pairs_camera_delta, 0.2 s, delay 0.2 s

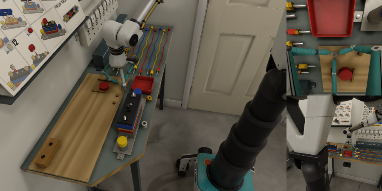R -104 -42 992, 3 70 72, -68 54 -50, 30, tips 0 -21 167, 19 11 167, -19 11 167. Base. Camera 663, -3 -69 -72

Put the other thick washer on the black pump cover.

position x=+0 y=+4 z=+3 grip=-1 thumb thumb_x=+0 thumb_y=+1 thumb_z=+0 index index_x=+0 index_y=+0 index_z=+0 middle middle_x=+0 middle_y=+0 middle_z=+0 | base forward=+0 left=+0 turn_left=+0.0
